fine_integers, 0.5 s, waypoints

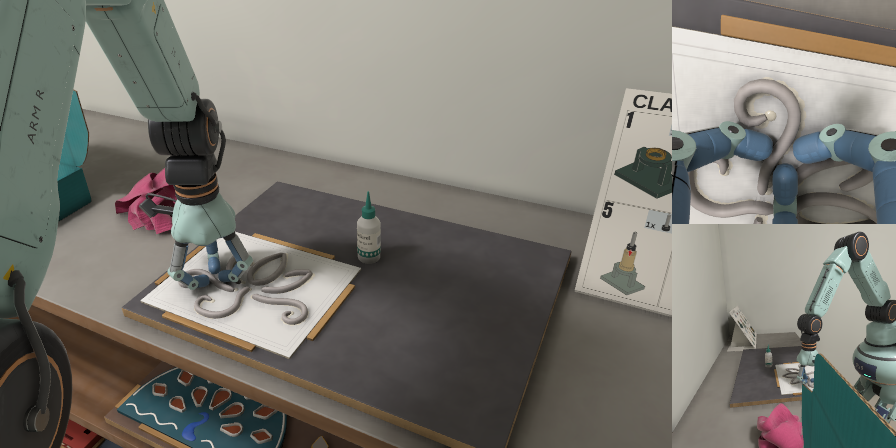R 430 54 23, 1 0 -100, 82 -58 1, 17, tips 0 -18 133, 13 9 132, -13 9 132. Base. Camera -212 -310 575, 81 21 -54, 23 -97 -4
43023,5426,2316,27864,14400,49,1678,0,-1794,13253,1312,851,13207,-1305,854,13171,0,0,0

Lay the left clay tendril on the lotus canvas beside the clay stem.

43064,5636,7831,27898,14432,74,7087,0,-3993,14286,3603,2108,14380,-3965,2297,14384,-12,-14,0
